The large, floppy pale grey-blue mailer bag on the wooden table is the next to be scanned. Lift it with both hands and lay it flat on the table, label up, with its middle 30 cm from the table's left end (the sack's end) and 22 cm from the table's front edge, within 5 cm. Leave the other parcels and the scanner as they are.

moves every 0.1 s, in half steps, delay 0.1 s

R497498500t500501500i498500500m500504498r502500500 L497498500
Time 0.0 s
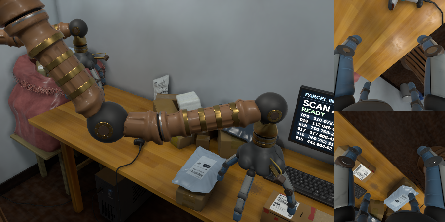C529 R565658416500600500419500559196t500390679i609500679m500609679r391500679e461600418 L402651583500600500581500441195t500610679i610500679m500390679r390500679e298588576

Rt500506501i491500502m500514493r509500502
Rt500513504i481500505m500514493
Rt500514504i481500505m500513493r509500502
Rt500512503i481500504r508500501
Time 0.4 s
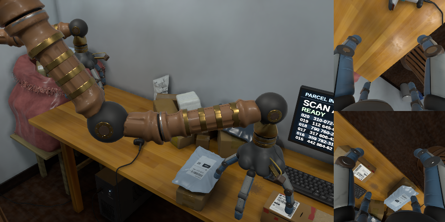C529 R565659416500600500419500559196t500400681i597500682m500622673r398500681e461600418 L402651583500600500581500441195t500610679i610500679m500390679r390500679e298588576

Rt500507501i481500503
Rt500505500i481500502r506500500
Rt500505500i481500501r506500500
Rt500506500i481500500r506500500
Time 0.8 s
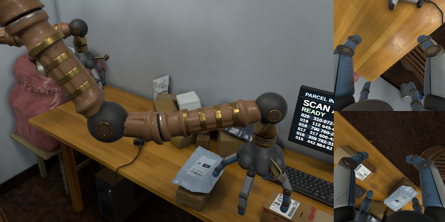C529 R565659416500600500419500559196t500410683i574500686m500626670r407500681e461600418 L402651583500600500581500441195t500610679i610500679m500390679r390500679e298588576

Rt500506500i481500499r506500500
Rt500506499i481500498r506500499
Rt500506499i481500497r505500499
Rt500506499i481500496r505500499
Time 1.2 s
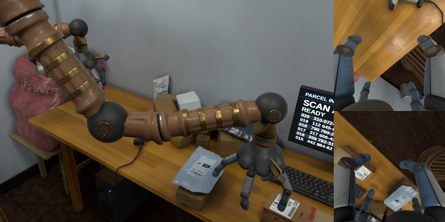C529 R565659416500600500419500559189t500418683i551500685m500626670r415500681e461600418 L402651583500600500581500441195t500610679i610500679m500390679r390500679e298588576

Rt500507498i482500495r506500499
Rt500508498i482500494r506500499
R496496499t500509497i483500493
R494494500i483500492r502500499
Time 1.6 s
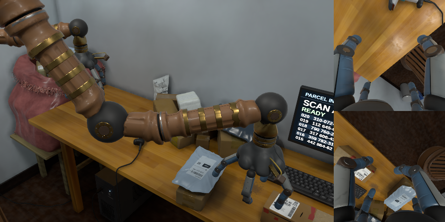C529 R565658416500600500419500559179t500428681i528500679m500626670r421500680e461600418 L402651583500600500581500441195t500610679i610500679m500390679r390500679e298588576

Ri484500492
R496496499i484500491
Ri485500490
Ri486500489
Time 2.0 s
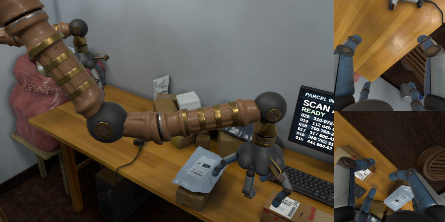C529 R564658416500600500419500559175t500433679i508500669m500626670r423500679e461600418 L402651583500600500581500441195t500610679i610500679m500390679r390500679e298588576

Ri486500488 Lt500499499i498500500m500488494r502500500
Ri487500488 Lt500487504i497500500m500486493r519500506
Ri488500487 Lt500486504i497500500m500486493r519500505
Ri489500487 Lt500486504i496500500m500492495r519500505
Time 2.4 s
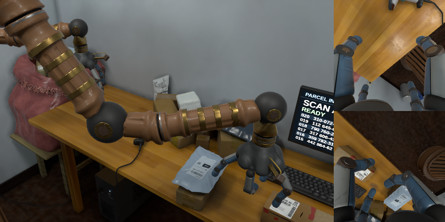C529 R564658416500600500419500559175t500433679i492500654m500626670r423500679e461600418 L402651583500600500581500441195t500603681i607500679m500380674r400500682e298588576

Ri489500486 Lt500492501i495500500r519500503
Ri490500486 Lt500494500i495500500r519500502
Ri491500486 Lt500495500i494500500r520500501
Ri493500486 Lt500494500i494500500r519500500
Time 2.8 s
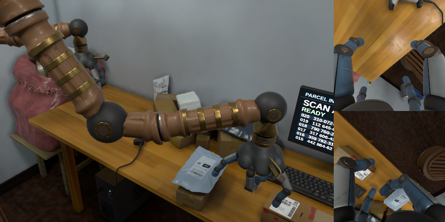C529 R564658416500600500419500559175t500433679i479500637m500626670r423500679e461600418 L402651583500600500581500441195t500590683i601500679m500374670r423500686e298588576

Ri495500489 Lt500493500i494500500r519500499
Ri498500491 Lt500493499i494500500r519500498
Ri499500493 Lt500493499i494500500r519500497
Ri500500494 Lt500493499r519500496
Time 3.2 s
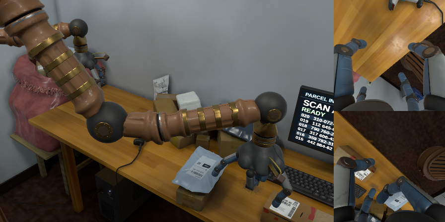C529 R564658416500600500419500559175t500433679i473500623m500626670r423500679e461600418 L402651583500600500581500441188t500582682i593500679m500374670r447500685e298588576

Ri500500494 Lt500492498r518500495
Ri501500494 Lt500492498r518500494
Ri501500494 Lt500492498r517500493
L496498499t500495498r517500492
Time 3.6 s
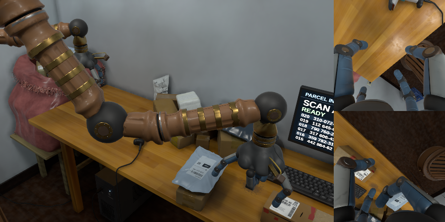C529 R564658416500600500419500559175t500433679i474500616m500626670r423500679e461600418 L402651583500600500581500441178t500571680i590500679m500374670r469500678e298588576

L493498499t500497499r516500492
Lr516500491
Lr515500490
Lr514500489
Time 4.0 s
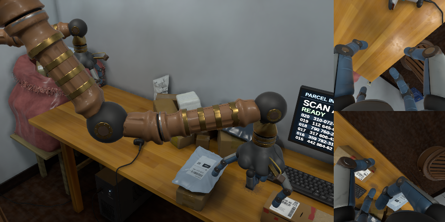C529 R564658416500600500419500559175t500433679i474500613m500626670r423500679e461600418 L401651583500600500581500441174t500568679i590500679m500374670r489500668e297588576

Lr514500489
R499498501 Lr513500488
R500496506 Lr512500488
R503490514501498499500 Lr511500487
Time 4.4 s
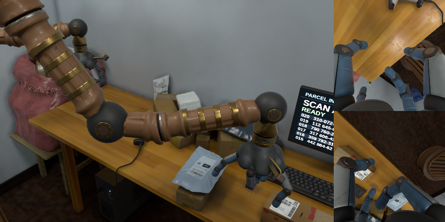C529 R564658416500600500419500559175t500433679i474500613m500626670r423500679e461600418 L401651583500600500581500441174t500568679i590500679m500374670r506500654e297588576

R509486525503496497500 Lr511500487
R513484535503496497500e514490500 Lr510500486
R517482545504494496500e517488497 Lr509500486
R520478554504494496500e520488503 Lr508500486
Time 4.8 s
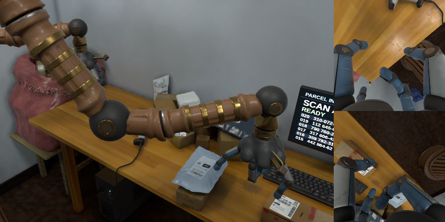C529 R567656423501600501418500557175t500433679i474500613m500626670r423500679e462599418 L401651583500600500581500441174t500568679i590500679m500374670r519500638e297588576

R519474564504494496500e523486506 Lr507500485
R521470572507492496500e524482504 Lr505500488
R522468581508490494500e527480504 Lr502500491
R517466588507490496500e530478504 Lr500500493
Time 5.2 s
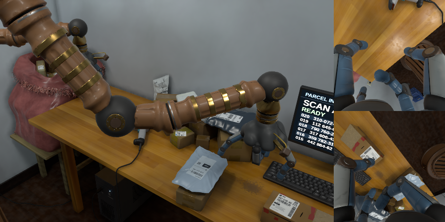C529 R573650438504600505414501552175t500433679i474500613m500626670r423500679e467596419 L401651583500600500581500441174t500568679i590500679m500374670r527500621e297588576

R516462595507488496500e534476506 Lr499500494
R515458599510488496500e535472507 Lr499500495
R510456603510488496500e538468507
R506452607508486497500e541464507
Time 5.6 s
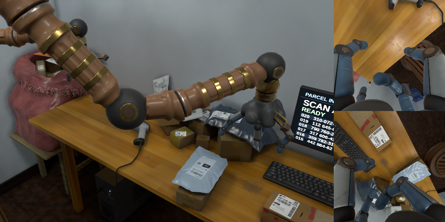C529 R577642460507599511410501544175t500433679i474500613m500626670r423500679e473591420 L401651583500600500581500441174t500568679i590500679m500374670r526500614e297588576

R502450609508486497500e542462508
R498446610508486497500e544456507
R493444606507486496500e545452505
R489444599507488496500e545448505
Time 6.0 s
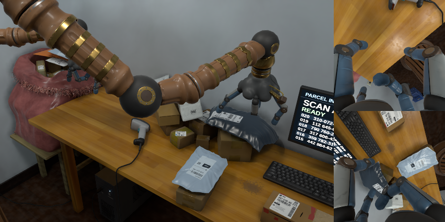C529 R577631485507598516406502534175t500433679i474500613m500627670r423500679e482583421 L401651583500600500581500441174t500568679i590500679m500374670r526500613e297588576

R485446592507488499500e545446508
R482448586506488500500e545442508
R480450579504490499500e545440508
R478452571503490500500e542438508
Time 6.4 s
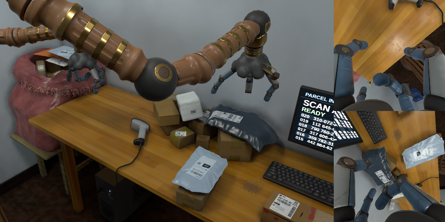C529 R574621506508598519403503525175t500433679i474500613m500627670r423500679e492571422 L401651583500600500581500441174t500568679i590500679m500374670r526500613e297588576

R473456564503492500500e540438508
R471460555501494501500e537436508
R470464547500494503500e535432510
R472468540499494501500e533432513
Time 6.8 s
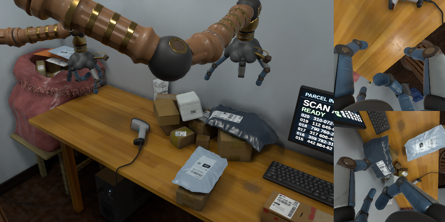C529 R569612520507598519402503520175t500433679i474500613m500627670r423500679e500558423 L401651583500600500581500441174t500568679i590500679m500374670r526500613e297588576

R469472531497496503500e530432513
R469478523496498504500e527432510
R472482514494500506500e524434513
R475484509494502506500e521434513
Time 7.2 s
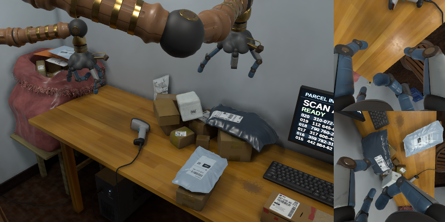C529 R563608526504599515402502518175t500433679i474500613m500627670r423500679e507543424 L401651583500600500581500441174t500568679i590500679m500374670r526500613e297588576

R476486502494504506500e520434514
R477488494492504506500e514436511
R480490489493506504500e514438514
R483492486493508504500e511442514
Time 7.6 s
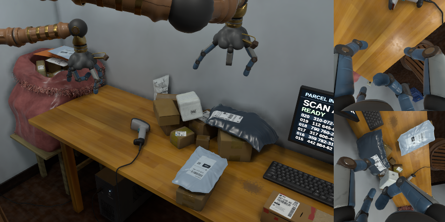C529 R558606526501600509402499521175t500433679i474500613m500627670r423500679e511529425 L401651583500600500581500441174t500568679i590500679m500374670r526500613e297588576

R486492480492508506500e509444514
R489492477490508504500e506446514
R491492475492510503500e506450517
R493492476493512504500e503454514
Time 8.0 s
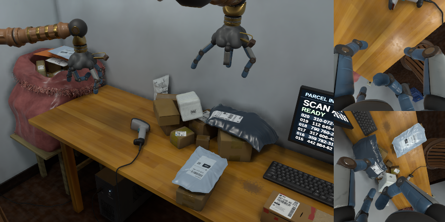C529 R556605521499600503404498527175t500433679i474500613m500627670r423500679e513515425 L401651583500600500581500441174t500568679i590500679m500374670r526500613e297588576

R496492473493512504500e503458517
R497492472493510501500e503464514
R498492473493510501500e500468514
R497492475493510501500e499468513
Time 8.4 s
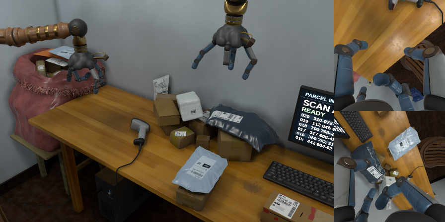C529 R555604515497600498407498536175t500433679i474500613m500627670r423500679e514505426 L401651583500600500581500441174t500568679i590500679m500374670r526500613e297588576

R497492477494510500500e499474510
R500490480496508501500e499476513
R500492480496506501500e499480513
R499494484497506500500e500490511
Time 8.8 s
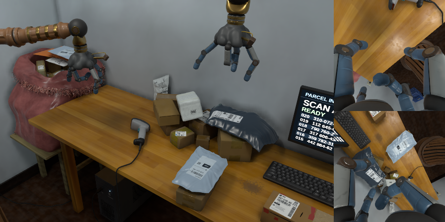C529 R556603510496600494409499542175t500433679i474500613m500627670r423500679e513497426 L401651583500600500581500441174t500568679i590500679m500374670r526500613e297588576

R497494489497506500500e500496511
R497496492e500496514
R499494496
hold
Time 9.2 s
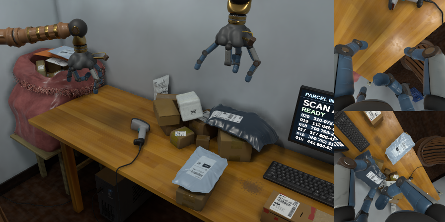C529 R556603508496600492411500545175t500433679i474500613m500627670r423500679e513494426 L401651583500600500581500441174t500568679i590500679m500374670r526500613e297588576

hold
R496498499
hold
L500498497
L508494486500508500500
L520490474500518500500
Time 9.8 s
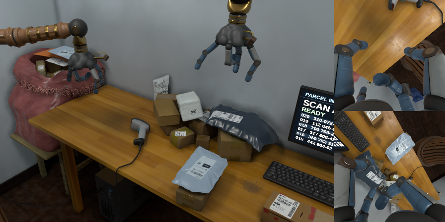C529 R556602508496600492411500545175t500433679i474500613m500627670r423500679e513493426 L402651582500600500580500440174t500568679i590500679m500374670r526500613e297588576

L532484462501528501500e543482520
L541480450501534501500e555478524
L549474439500540503500e567476521
L555468433499544501500e576472520
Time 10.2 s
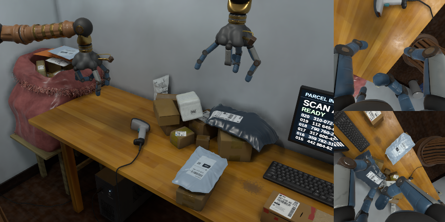C529 R556602508496600492411500545175t500433679i474500613m500627670r423500679e513494426 L410647573498600501565502424174t500568679i590500679m500374670r526500613e305585580

L556466429500546500500e582470517
L558466428501546501500e588468514
L558464428501546501500e592466510
L558464428500548500500e591464502
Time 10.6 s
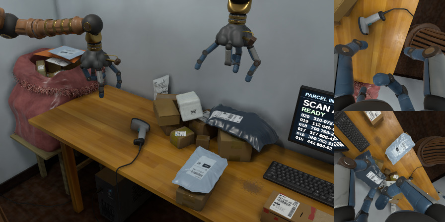C529 R556602508496600492411500545175t500433679i474500613m500627670r423500679e513493426 L424640557497600502533503406174t500568679i590500679m500374670r526500613e323579584

L556462429500546500500e590464497
L556462429501546501500e592462493
L556462426500546500500e592460487
L558462428501546499500e589458481
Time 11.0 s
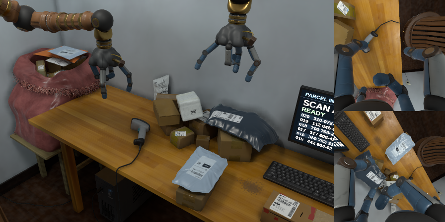C529 R556602508496600492411500545175t500433679i474500613m500627670r423500679e513493426 L438632541496600505497505400174t500568679i590500679m500374670r526500613e344570583

L556462429501546499500e588458474
L555462428501546499500e586458470
L556464426501546499500e585458466
L558464428501546499500e582458460
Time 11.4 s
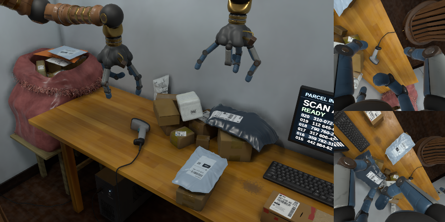C529 R556602508496600492411500545175t500433679i474500613m500627670r423500679e513493426 L451624525498600507461506408174t500568679i590500679m500374670r526500613e363561578

L556462429501546499500e578456456
L556464429501546499500e575454453
L558468428501548499500e571456449
L558468428503548497500e566458445
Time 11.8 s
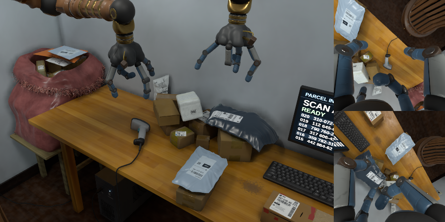C529 R556602508496600492411500545175t500433679i474500613m500627670r423500679e513493426 L465616509501600509431507428174t500568679i590500679m500374670r526500613e381551569

L559468429501548496500e562462440
L559470429500548497500e558460439
L558474430501548496500e555462436
L559476432501548496500e549464433
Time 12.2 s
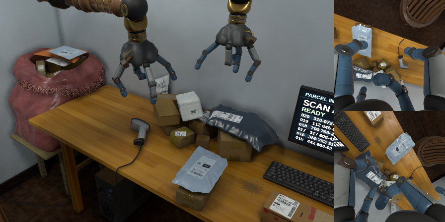C529 R556602508496600492411500545175t500433679i474500613m500627670r423500679e513493426 L480610493505599509409509459174t500568679i590500679m500374670r526500613e395541556

L559480435501548496500
L559482438501548496500
L558486439501550496500
L556490440500548494500e531476429
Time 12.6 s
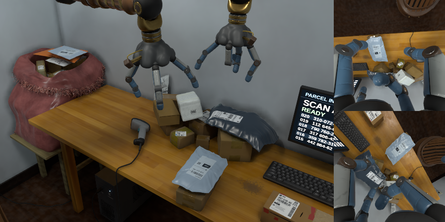C529 R556602508496600492411500545175t500433679i474500613m500627670r423500679e513493427 L494606478509599508401510496174t500568679i590500679m500374670r526500613e405534541

L554494446500544494500e527476431
L549498453500542494500
L542500460500536494500
L535502467500530494500
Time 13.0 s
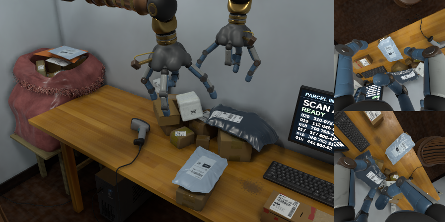C529 R556602508496600492411500545175t500433679i474500613m500627670r423500679e513493427 L507605466514599504405512530174t500568679i590500679m500374670r526500613e411529526

L527502476500524497500
L520502480500518497500
L510502490500510497500
hold
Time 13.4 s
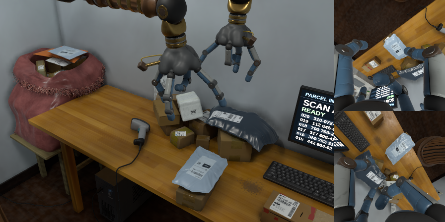C529 R556602508496600492411500545175t500433679i474500613m500627670r423500679e513493427 L514606461515599502412513546174t500568679i590500679m500374670r526500613e413528515

hold
hold
hold
hold
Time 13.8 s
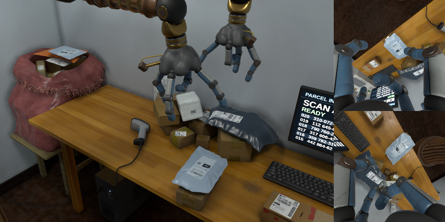C529 R556602508496600492411500545175t500433679i474500613m500627670r423500679e513493427 L514606461516599501412513546174t500568679i590500679m500374670r526500613e413528515

L494498497
hold
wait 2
L494498500
R496504499e501518507 L494504500e503504489
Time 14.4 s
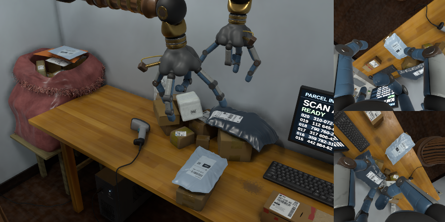C529 R556602508496600492411500545175t500433679i474500613m500627670r423500679e513493427 L514606461516599502412513546174t500568679i590500679m500374670r526500613e413528515

R496514499e501528507 L494514500e501516487
R497524500e501536507 L496522499e501526487
R497530500e501542510 L497530500e501532487
R496538499e501550507 L496540501e501540487
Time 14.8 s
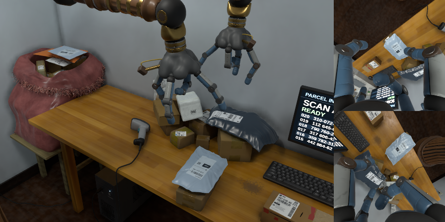C529 R556606508496600492411500545175t500433679i474500613m500627670r423500679e513497427 L514609461516599501412513546174t500568679i590500679m500374670r526500613e413531515

R497544500e501556507 L494544500e500546486
R496552499e503562508 L496552499e499550484
R496548499e501558507 L496550499e501548484
R497542500e501554507 L496544499e501546487
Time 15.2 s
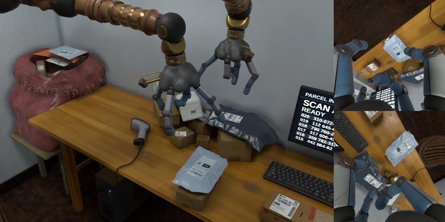C529 R556617508496600492411500545175t500433679i474500613m500627670r423500679e513507427 L514620461516599501412513546174t500568679i590500679m500374670r526500613e413541515

R497542500e501554507 L494542500e501544487
R496538499e501552507 L494538500e500542489
R496536499e501550507 L496536499e501542487
R496542499e501554507 L496542499e501544487
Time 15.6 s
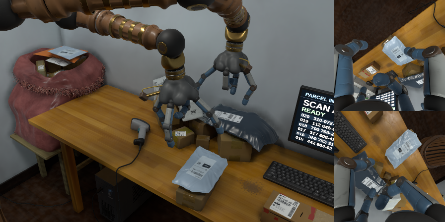C529 R556627508496600492411500545175t500433679i474500613m500627670r423500679e513517427 L514630461516599501412513546174t500568679i590500679m500374670r526500613e413551515

R497544500e501556507 L497546500e501546487
R497542500e501554507 L497544500e501546487
R497540500e501554507 L494540500e500544489
R496538499e501550507 L494536500e501542490
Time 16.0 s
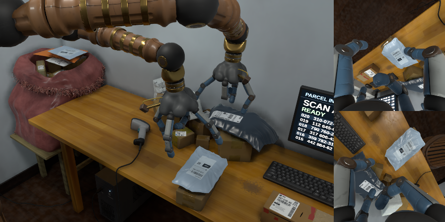C529 R556637508496600492411500545175t500433679i474500613m500627670r423500679e513527427 L514641461516599501412513546174t500568679i590500679m500374670r526500613e413561514

R496536499e501550507 L497538500e501542487
R496540499e501554507 L496542499e501544487
R497542500e501554507 L496542499e500544489
R497542500e501554507 L497542500e500544489
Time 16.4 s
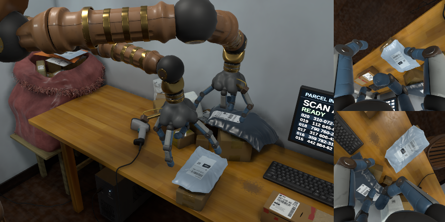C529 R556646508496600492411500545175t500433679i474500613m500627670r423500679e513537427 L514650461516599501412513546174t500568679i590500679m500374670r526500613e413571514

R497540500e501552507 L496540501e500544489
R496540499e501550507 L494540500e500542489
R496536499e501550507 L496538499e500540489
R497538500e501552507 L496538499e501542487
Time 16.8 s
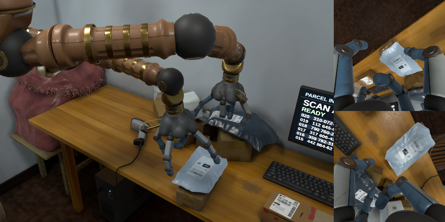C529 R556656508496600492411500545175t500433679i474500613m500627670r423500679e513546427 L514660461516599501412513546174t500568679i590500679m500374670r526500613e413581515

R497538500e501552507 L497538500e500544489
R497536500e501548507 L497536500e501542490
R497528500e500544506 L497530500e503538492
R496518499e500534506 L494518500e501526490
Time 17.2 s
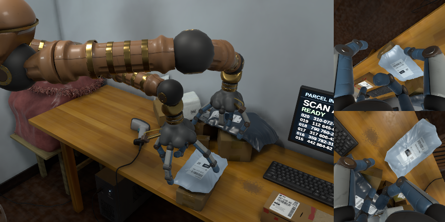C529 R556665508496600492411500545175t500433679i474500613m500627670r423500679e513556427 L514669461516599501412513546174t500568679i590500679m500374670r526500613e413590514

R496508499e501524504 L494508500
Re501512507
hold
R497500500
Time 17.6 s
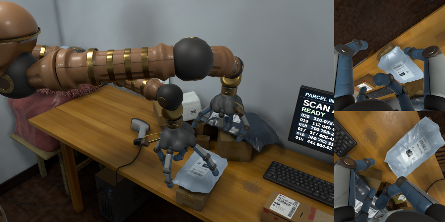C529 R556668508496600492411500545175t500433679i474500613m500627670r423500679e513559427 L514672461516599501412513546174t500568679i590500679m500374670r526500613e413594515

hold
L497500500
R494498497 L499502501
R490504487 L504506513
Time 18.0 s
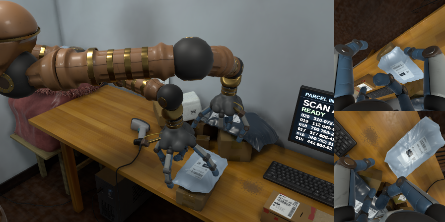C529 R556668508496600492411500545175t500433679i474500613m500627670r423500679e513559427 L514672461516599501412513546174t500568679i590500679m500374670r526500613e413593515

R487512479 L509512523499500499500
R484522473501500499500 L513522530497500500500
R482532473503500497500 L513532530497500500500
R484542476503500497500 L510542524497498500500
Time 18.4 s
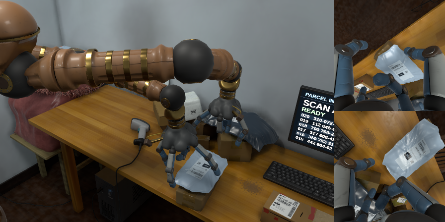C529 R554671504496600493411500545175t500433679i474500613m500627670r423500679e513560423 L516675465516599500412514546174t500568679i590500679m500374670r526500613e413595514

R489550480503498497500e501530490 L507550518497498500500
R491552489e503534503 L503554511
R494550494e501536504 L500550506
R496544499e503538511 L497542503
